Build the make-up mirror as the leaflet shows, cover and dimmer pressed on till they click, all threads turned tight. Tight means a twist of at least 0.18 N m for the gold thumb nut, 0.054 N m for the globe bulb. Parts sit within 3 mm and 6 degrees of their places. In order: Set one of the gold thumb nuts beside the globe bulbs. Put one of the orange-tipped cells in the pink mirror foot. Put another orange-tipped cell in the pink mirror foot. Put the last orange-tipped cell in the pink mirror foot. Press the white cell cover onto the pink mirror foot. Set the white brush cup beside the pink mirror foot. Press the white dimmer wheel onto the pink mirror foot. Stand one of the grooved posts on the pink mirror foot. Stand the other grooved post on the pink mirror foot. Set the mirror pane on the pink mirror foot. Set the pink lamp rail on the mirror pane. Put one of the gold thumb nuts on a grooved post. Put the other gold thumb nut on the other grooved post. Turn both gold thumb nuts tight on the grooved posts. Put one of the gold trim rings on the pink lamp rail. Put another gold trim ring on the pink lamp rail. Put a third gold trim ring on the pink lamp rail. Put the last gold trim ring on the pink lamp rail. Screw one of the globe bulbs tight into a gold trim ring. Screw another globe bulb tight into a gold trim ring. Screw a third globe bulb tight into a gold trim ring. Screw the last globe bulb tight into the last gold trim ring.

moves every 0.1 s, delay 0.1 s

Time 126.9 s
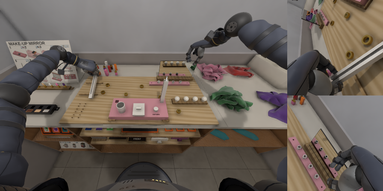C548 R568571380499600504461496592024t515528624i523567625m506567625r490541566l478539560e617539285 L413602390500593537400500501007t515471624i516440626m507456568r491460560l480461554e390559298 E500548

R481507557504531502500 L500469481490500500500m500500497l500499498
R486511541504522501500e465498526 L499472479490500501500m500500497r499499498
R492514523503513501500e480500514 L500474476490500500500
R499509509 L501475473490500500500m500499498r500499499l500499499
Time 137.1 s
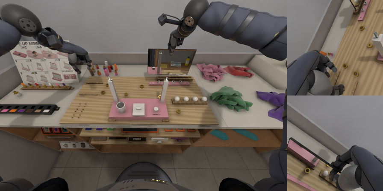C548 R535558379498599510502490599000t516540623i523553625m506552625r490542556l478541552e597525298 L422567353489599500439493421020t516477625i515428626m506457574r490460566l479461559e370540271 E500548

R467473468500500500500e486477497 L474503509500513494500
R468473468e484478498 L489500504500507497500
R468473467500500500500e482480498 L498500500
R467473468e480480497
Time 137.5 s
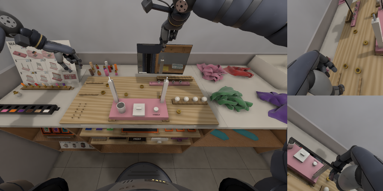C548 R521547366498599511502489599000t516540623i523553625m506552625r490543555l478542551e592516297 L410569357500600500423500436020t516477625i515428626m506457574r490460566l479461559e370543271 E500548

R466474468e478479497
R466473468e477479496
R467474468e476479495
R468475468501500500500e475480494
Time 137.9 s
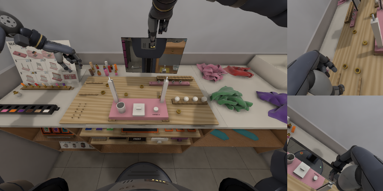C548 R504534350498599511502489599000t516540623i523553625m506552625r490543555l478542551e579505295 L410569357500600500423500436020t516477625i515428626m506457574r490460566l479461559e370543271 E500548

R470478470e476482494
R478489478t509550461e482489496
R487500487e490495499
R495503495e496499500
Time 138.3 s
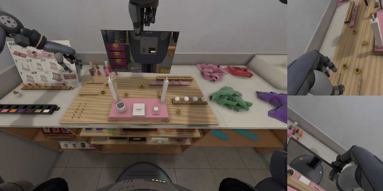C548 R494528340498599512502488599000t516540623i523553625m506552625r490543555l478542551e573500294 L410569357500600500423500436020t516477625i515428626m506457574r490460566l479461559e370543272 E500548

Re499500500
hold
hold
hold
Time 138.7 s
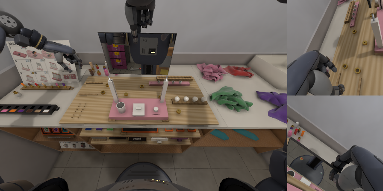C548 R492529339498599512502488599000t516540623i523553625m506552625r490543555l478542551e571500294 L410569357500600500423500436020t516477625i515428626m506457574r490460566l479461559e369543271 E500548

hold
R500502499501498500500
R500504499501497500500
R499505499501497500500
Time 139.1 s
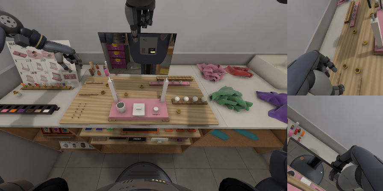C548 R492529339498599512501488599000t516540623i523553625m506552625r490543555l478542551e572500294 L410569357500600500423500436020t516477625i515428626m506457574r490460566l479461559e370543271 E500548

R499505499502498500500
R499509499
R500511499
R501512500
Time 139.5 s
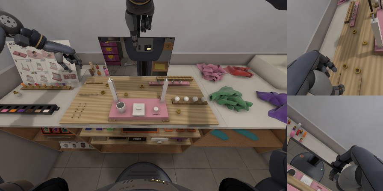C548 R492533339498599515498485599000t516540623i523552625m506552625r490543555l478542551e573501295 L410569357500600500423500436020t516477625i515428626m506457574r490460566l479461559e370543271 E500548

R501510500
R500507499
R500504499
hold
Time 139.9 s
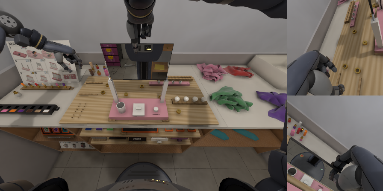C548 R492538339498599514498485599000t516540623i523553625m506552625r490543555l478542551e574503296 L410569357500600500423500436020t516477625i515428626m506457574r490460566l479461559e369543271 E500548

hold
Rt508549462
hold
hold
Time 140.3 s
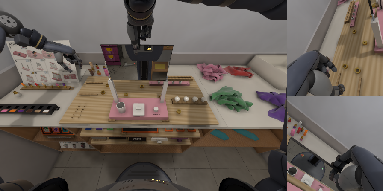C548 R492538339498599514498485599000t516540623i523552625m506552625r490543555l478542551e574503296 L410569357500600500423500436020t516477625i515428626m506457574r490460566l479461559e369543271 E500548

R501499499
R501500499
R501501499
R500503499
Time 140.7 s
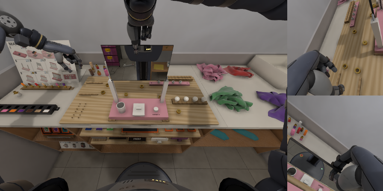C548 R492538339498599514498485599000t515540623i523552625m506552625r490543555l478542551e574504296 L410569357500600500423500436020t516477625i515428626m506457574r490460566l479461559e369543271 E500548

R500504499m497471478
R500504499
hold
hold
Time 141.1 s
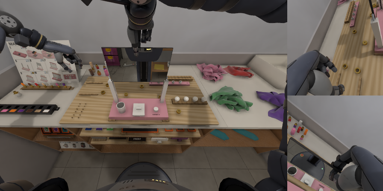C548 R492541339498599514498486599000t515539623i523552625m506552625r490543555l478542551e574504297 L410569357500600500423500436020t516477625i515428626m506457574r490460566l479461559e370543271 E500548

hold
hold
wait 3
R500503499e500498499
R499508499
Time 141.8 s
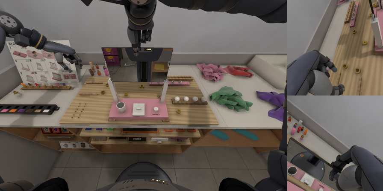C548 R492541339498599514498485599000t515540623i523552625m506552625r490543555l478542551e574504297 L410569357500600500423500436020t516477625i515428626m506457574r490460566l479461559e369543271 E500548

R498515499
R498521499
R499527499
R500531499
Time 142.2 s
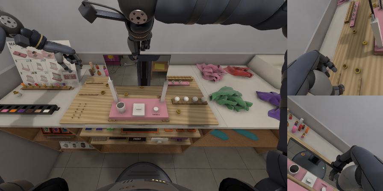C548 R491549339498599514498485599000t515539623i523552625m506552625r490543555l478542551e574506298 L410569357500600500423500436020t516477625i515428626m506457574r490460566l479461559e370543271 E500548

R501533499e500511507
R501534500e499511507
R500534500e498512508
R500533499e497513508
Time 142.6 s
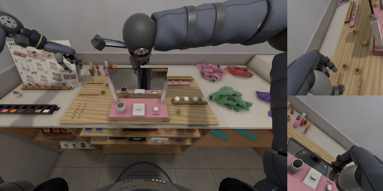C548 R491563339498599515498485599000t515539623i523552625m506552625r490543555l478542551e574511302 L410569357500600500423500436020t516477625i515428626m506457574r490460566l479461559e369543271 E500548

R500531499e497514508
R500527499e497512507
R500519499e497508505
R500512499e498505503
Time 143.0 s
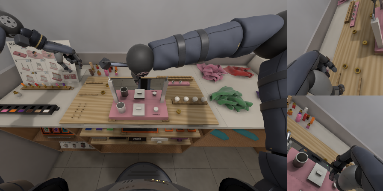C548 R491577339498599514498486599000t515539623i523552625m506552625r490543555l478542551e573517305 L410569357500600500423500436020t516477625i515428626m506457574r490460566l479461559e369543271 E500548

R500508499
R500506500
hold
R501502499
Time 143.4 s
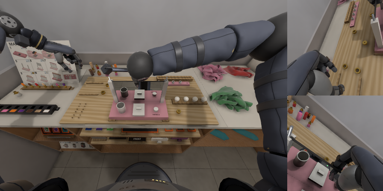C548 R491580339498599515498485599000t515540623i523552625m506552624r490543555l478542551e573519306 L410569357500600500423500436020t516477625i515428626m506457574r490460566l479461559e369543272 E500548

R501502499499500499500
R501502500
hold
R501503500t505541475i494477487m498477484
R501502500t501515494i498492496m499491495
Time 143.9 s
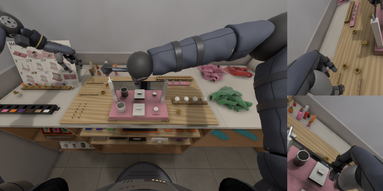C548 R491580339498599514498486599000t515540623i523552625m506552624r490543555l478542551e573519306 L410569357500600500423500436020t516477625i515428626m506457574r490460566l479461559e370543272 E500548

R501501500t500499500i500501500m500501500
R501500500t500498500i500502500m500502500
R501498500500499500500t500498500i500503500m500503500
R500490500t500497500i500504500m500503500
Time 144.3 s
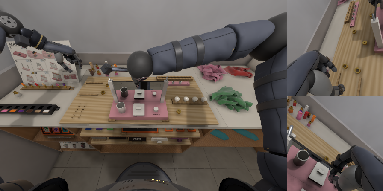C548 R491579339498599514497486599004t515536623i524555625m506555625r490543555l478542551e573519306 L410569357500600500423500436020t516477625i515428626m506457574r490460566l479461559e370543271 E500548

R500482500500500500500t500492500i500509500m500509500r500498504l501498503
R500478500500501500500t500493501l501497504
R500479499t500496501r500498507l500499503
R500487499r500500504l500500502
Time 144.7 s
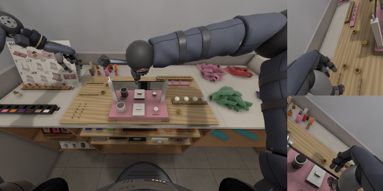C548 R491571339498599514497486599020t515529624i524564625m506563625r490541560l478540554e573516304 L410569357500600500423500436020t516477625i515428626m506457574r490460566l479461559e370543272 E500548

Rr500500504l500500502
hold
Rr500500502l500500502
Rr500500502
Rl501500502
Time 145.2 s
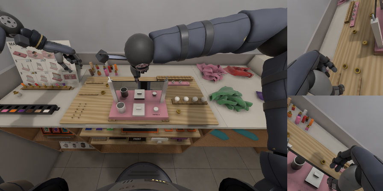C548 R491570339498599514498486599020t515529624i524564625m506564625r490541564l478540557e574515304 L410569357500600500423500436020t516477625i515428626m506457574r490460566l479461559e369543271 E500548

Rr500499501
R500501501
Rl500499501
hold
hold
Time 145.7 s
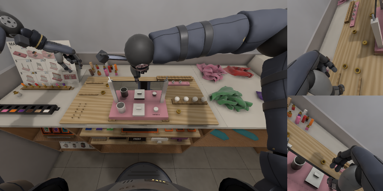C548 R491570339498599514497486599020t515529624i524564625m506564625r490540566l478539559e573515304 L410569357500600500423500436020t516477625i515428626m506457574r490460566l479461559e369543271 E500548

R501498499e500495498 L500498500
R501494499e500491498 L500494500e500492499
R500487500e500486499 L500487500e500486499
R500480500e500482500 L500480499e500481499
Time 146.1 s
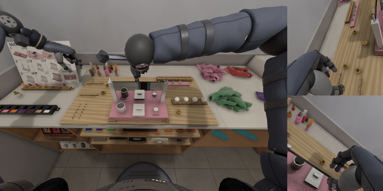C548 R491570339498599514497486599020t515529624i524564625m506564625r490540566l478539559e574515304 L410569357500600500423500436020t516477625i515428626m506457574r490460566l479461559e370544271 E500548

R500475500e500478499 L500475499e500479500
R500474500e501478499 L500474500e500478501
R500477500e501479500 L501477500e500479500
R500480500e500479500 L501479500e500479500
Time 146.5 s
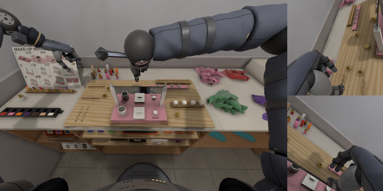C548 R491568339498599514497486599020t515529624i524564625m506564625r490540566l478539559e574514304 L410567357500600500423500436020t516477625i515428626m506457574r490460566l479461559e370542272 E500548

R500480499e500479500 L500480500e500480499
R500479499e500479500 L500479500e500480500
R500479500e501479500 L500479500e500479499
R501480500e501480500 L500480500e500479499
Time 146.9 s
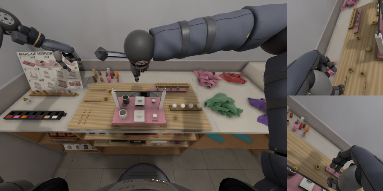C548 R491568339498599514497486599020t515529624i524564625m506564625r490540566l478539559e574515303 L410567357500600500423500436020t516477625i515428626m506457574r490460566l479461559e370544272 E500548

R501481500e500480500 L500480500e500480499
R500480500e500480500 L501480500e500480500
R500480500e500480500 L501480500e500481500
R500480500e500480500 L500481500e500481499
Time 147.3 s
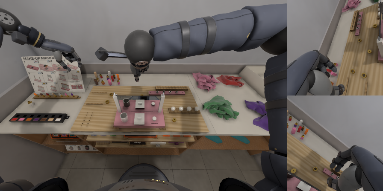C548 R491568339498599514497486599020t515529624i524564625m506564625r490540566l478539559e574515303 L410567357500600500423500436020t516477625i515428626m506457574r490460566l479461559e370543272 E500548

R500481500e500481500 L500481499e499481499
R500484500e500482501 L500484499e499482498
R500491499e500486502 L500490500e499486498
R500497499
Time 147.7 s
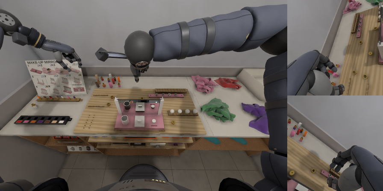C548 R491569339498599514498486599020t515529624i524564625m506564625r490540566l478539559e573515304 L410568357500600500423500436020t516477625i515428626m506457574r490460566l479461559e370544272 E500548

R500500500
hold
hold
hold
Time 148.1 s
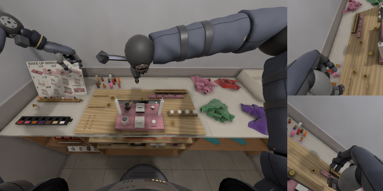C548 R491570339498599514497486599020t515529624i524564625m506564625r490540566l478539559e573515304 L410569357500600500423500436020t516477625i515428626m506457574r490460566l479461559e369543271 E500548

Lt499501500m500500501
Lt499506500i501492501m499499508
Lt499518501i502481501m498491529
Lt500528499i505473499m498463546
Lt501527497i508476497m500441539
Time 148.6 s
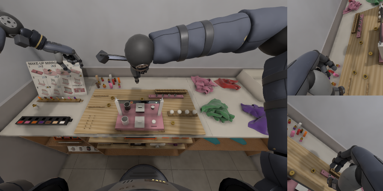C548 R491570339498599514497486599020t515529624i524564625m506564625r490540566l478539559e573514304 L410569357500600500423500436032t515485626i516419627m506456586r490460566l479461559e369543271 E500548

Lt501518497m501456519
Lm503472503
Li501498500
hold
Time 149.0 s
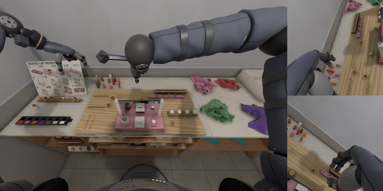C548 R491570339498599514497486599020t515529624i524564625m506564625r490540566l478539559e573514304 L410569357500600500423500436096t515512623i524395624m506400626r490460566l479461559e369543271 E500548

Lm500498500
Rt500499500i500501500m500502500
R503504503t500495500i500505500m500506500
R509512508499500500500
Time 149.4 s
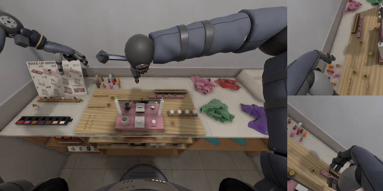C548 R491570339498599514497486599022t515529624i524565625m506565625r490540566l478539559e574515304 L410569357500600500423500436096t516513623i524394624m506394625r490460566l479461559e369543271 E500548

R516523516
R524532524498501500500t500498500
R529539528497501500500
R531543530e522526502
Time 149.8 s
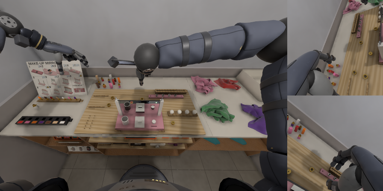C548 R499581347499599512498488599030t515524624i524569625m506570625r490540566l478539559e581524306 L410569357500600500423500436096t516513623i524394624m506394625r490460566l479461559e370543271 E500548

R531545531498500500500e520526501
R532545532498501500500e518527501
R532545532497501500500e516527501
R532545532e512527501
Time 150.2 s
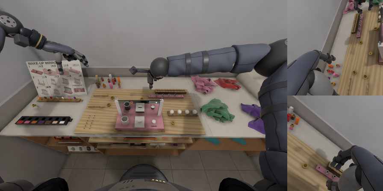C548 R511598358499600508499492600031t515524624i524569625m506570625r490540566l478539559e587532306 L410569357500600500423500436096t516513623i524394624m506394625r490460566l479461559e369543271 E500548

R532545532498501500500e509527501
R532545531498501500500e506525501
R531545531498501500500
R531545531498501500500
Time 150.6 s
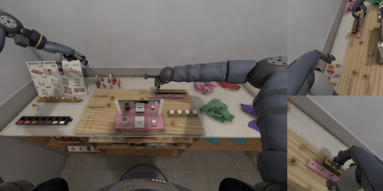C548 R526620373499600504500496600031t515524624i524569625m506570625r490540566l478539559e592546307 L410569357500600500423500436096t516513623i524394624m506394625r490460566l479461559e369543271 E500548

R531544531498501500500
R529543529498500500500
R522536522499500500500e491521504
R511527512
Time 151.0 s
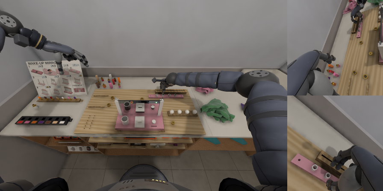C548 R538637384500600500500500600031t515524624i524569625m506570625r490540566l478539559e591555308 L410569357500600500423500436096t516513623i524394624m506394625r490460566l479461559e369543271 E500548

R503515505
R501507501
hold
hold
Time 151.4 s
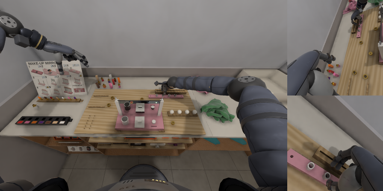C548 R541645388499600500501500600031t515524624i524569625m506570625r490540566l478539559e589560308 L410569357500600500423500436096t516513623i524394624m506394625r490460566l479461559e370543271 E500548

hold
hold
R499499500
R499498500
hold
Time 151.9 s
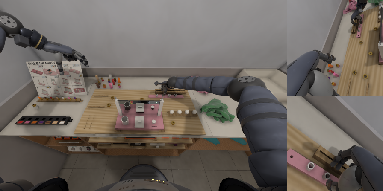C548 R541645388499600500501500600031t515524624i524569625m506570625r490540566l478539559e588560308 L410569357500600500423500436096t516513623i524394624m506394625r490460566l479461559e369543271 E500548

hold
R500501500
R500506500499500499500
R499511499
R499514499
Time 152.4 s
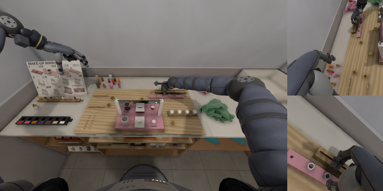C548 R541646388500600500501500600031t515524624i524569625m506570625r490540566l478539559e588561309 L410569357500600500423500436096t516513623i524394624m506394625r490460566l479461559e369543271 E500548

R499515500
R500514500
R500510500
R500505500
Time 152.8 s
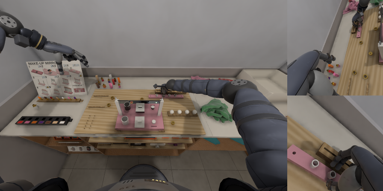C548 R541652388500600499501501600031t515524624i524569625m506570625r490540566l478539559e586565309 L410569357500600500423500436096t516513623i524394624m506394625r490460566l479461559e369543271 E500548

hold
R500500500
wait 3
Rt500505500i500493500m500492500
Ri500491500m500491500
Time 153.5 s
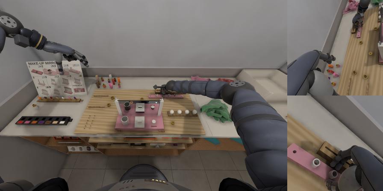C548 R541653388500600500501500600031t515524624i524569625m506570625r490540566l478539559e585566309 L410569357500600500423500436096t516513623i524394624m506394625r490460566l479461559e369543271 E500548

Rt500505500i500496500m500496500
Rt500504500i500497500m500497500
Rt500504500i500498500
Rt500504500
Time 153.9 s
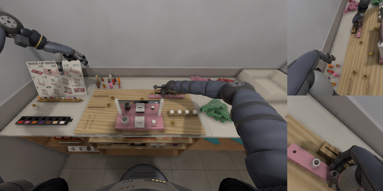C548 R541653388500600499501501600018t515530624i524562625m506562625r490540566l478539559e585566309 L410569357500600500423500436096t516513623i524394624m506394625r490460566l479461559e369543271 E500548

Rt500504499i500498499m500498499l501500500
Rt500507498i499497499m500496499r500500497l501501498
Rt501510497i499496499m500495498
Rr500500497l501500497
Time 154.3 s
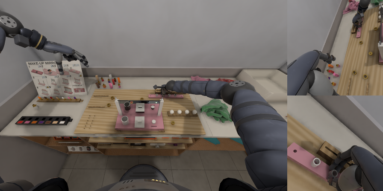C548 R541653388500600499501501600012t516533624i523559624m506561625r490540564l479539558e585566309 L410569357500600500423500436096t516513623i524394624m506394625r490460566l479461559e369543271 E500548

R500500498i500496499m500494497r500500497l501500498
R500500495l500500498
R500499492t500509498r500500497l500500498e504494499
R500499490m500494498l500500498
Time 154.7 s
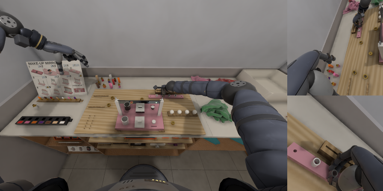C548 R541653387500600500501500600010t516534624i524557624m506560625r490540561l479540555e586566309 L410569357500600500423500436096t516513623i524394624m506394625r490460566l479461559e369543271 E500548

R500500490t500509497r500501497l500501498
R500500491
R500500493t500505498i499499500m500496499r500501498l500501498
Rt500504499r500501498
